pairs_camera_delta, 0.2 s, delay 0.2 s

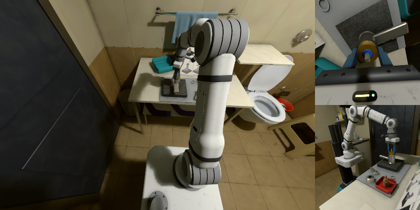R 138 -216 759, 0 59 80, -40 74 -54, 50. Base. Camera 622, 0 -60 -80

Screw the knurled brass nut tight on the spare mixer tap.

position x=+0 y=+1 z=+0 rotation rx=-0.1 ry=+3.3 rz=+4.9 grip=-10
